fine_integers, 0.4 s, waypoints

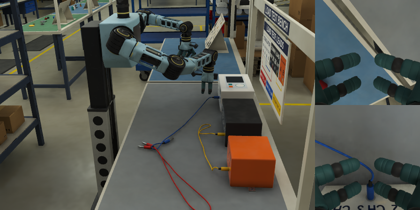R 475 41 60, -7 0 -100, 2 100 0, 16, tips 19 -16 109, 19 16 109, -19 16 109, -19 -16 109. L 355 404 140, 0 0 -100, -63 -77 0, 16, tips 19 16 109, 19 -16 109, -19 -16 109, -19 16 109. Base. Camera 431 -1755 776, -12 91 -40, 99 11 -4
47498,4143,5998,-275,-30697,2,1590,1857,-1631,10936,1857,1579,10915,-1857,1581,10898,-1857,-1608,10914,35513,40442,13991,29557,-10569,-35,1562,1857,1574,10895,1857,-1608,10928,-1857,-1626,10896,-1857,1588,10906,0,0,0

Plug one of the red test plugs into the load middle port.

40788,-10860,6637,4023,-30268,252,1608,1857,-1646,10945,1857,1528,10905,-1857,1574,10887,-1857,-1599,10911,35517,40388,14018,29565,-10571,-38,1476,1857,1500,10843,1857,-1549,10887,-1857,-1669,10944,-1857,1581,10912,-1,1,0
